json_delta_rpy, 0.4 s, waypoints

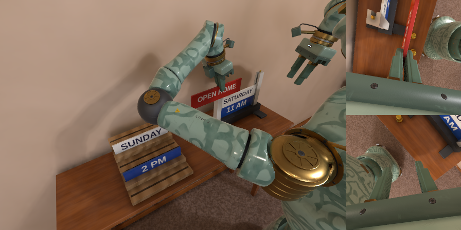R 372 -96 315, 13 29 -95, 90 -43 -1, 43. L 500 120 281, 2 -29 -96, -100 -8 1, 5. Base. Camera 1 511 638, 74 -27 -61, -40 -91 -8

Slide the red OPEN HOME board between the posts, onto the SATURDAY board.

{"right": {"position": {"x": 0.0, "y": 0.0, "z": 0.1}, "rotation": {"roll": 0.1, "pitch": 0.0, "yaw": 0.0}}, "left": {"position": {"x": 52.1, "y": -134.7, "z": 48.6}, "rotation": {"roll": -0.3, "pitch": -0.3, "yaw": 0.0}, "grip": 0.00}, "base": {"forward": -0.1, "left": 0.2, "turn_left": 0.0}}
